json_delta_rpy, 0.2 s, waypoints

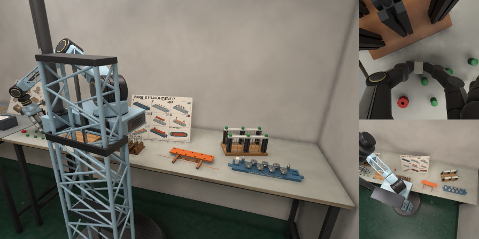R 209 790 39, 26 -8 -96, -32 -95 0, 14, tips 0 -21 176, 30 124 157, 0 16 178, -30 123 158. Base. Camera -694 -687 653, 85 38 -36, 41 -91 2

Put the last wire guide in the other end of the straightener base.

{"arm": {"position": {"x": 0.1, "y": 0.2, "z": 0.6}, "grip": 0.00, "thumb": {"thumb_x": 0.0, "thumb_y": 12.6, "thumb_z": -5.0}, "index": {"index_x": 0.0, "index_y": -8.0, "index_z": 6.4}, "middle": {"middle_x": 0.0, "middle_y": -20.1, "middle_z": -9.0}, "ring": {"ring_x": 0.0, "ring_y": -7.5, "ring_z": 6.0}}}
